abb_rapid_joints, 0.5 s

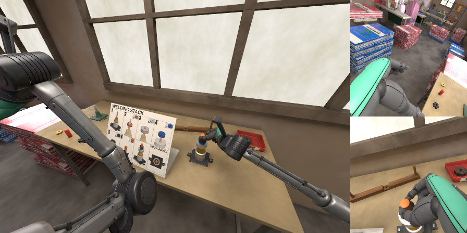R joints 48 42 -59 111 14 -58 116, 574 -57 168, 39 64 -66, 85 -52 0, 8, tips 17 29 124, 16 59 125, 7 45 62, -10 43 56, -22 42 51. L joints 50 -17 20 136 97 93 -116, 345 475 425, 60 52 -60, 65 -76 0, 96, tips 15 12 123, 21 -106 124, 4 -106 125, -13 -107 122, -28 -104 102. Torso joints 292. Base. Camera 124 14 567, 83 14 -54, 15 -99 -1
T_ROB_R: MoveAbsJ [48.5,41.7,-59.0,110.9,14.1,-58.4,116.2], vmax, fine, tool0;
T_ROB_R: g_MoveTo 7.7;
T_ROB_R: Set_thumb [17.2,29.0,124.1];
T_ROB_R: Set_index [15.9,58.8,125.4];
T_ROB_R: Set_middle [6.9,44.6,62.5];
T_ROB_R: Set_ring [-9.9,42.9,55.8];
T_ROB_R: Set_little [-21.8,42.0,51.0];
T_ROB_L: MoveAbsJ [50.2,-17.0,19.8,135.8,97.4,92.9,-115.9], vmax, fine, tool0;
T_ROB_L: g_MoveTo 96.0;
T_ROB_L: Set_thumb [15.0,12.0,123.1];
T_ROB_L: Set_index [21.1,-105.7,124.2];
T_ROB_L: Set_middle [4.0,-106.2,125.3];
T_ROB_L: Set_ring [-12.6,-106.9,121.5];
T_ROB_L: Set_little [-28.1,-104.4,102.2];
Set_torso [291.7];
Set_base [0.0,0.0,0.0];

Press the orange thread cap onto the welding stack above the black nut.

T_ROB_R: MoveAbsJ [48.4,41.8,-58.9,111.0,14.4,-58.4,116.2], vmax, fine, tool0;
T_ROB_R: g_MoveTo 10.3;
T_ROB_R: Set_thumb [17.2,26.8,124.4];
T_ROB_R: Set_index [15.9,61.1,125.6];
T_ROB_R: Set_middle [6.8,44.2,63.2];
T_ROB_R: Set_ring [-10.0,43.2,55.6];
T_ROB_R: Set_little [-21.3,41.6,51.3];
T_ROB_L: MoveAbsJ [50.2,-17.0,19.8,135.7,97.4,92.9,-115.9], vmax, fine, tool0;
Set_base [0.0,0.1,0.0];
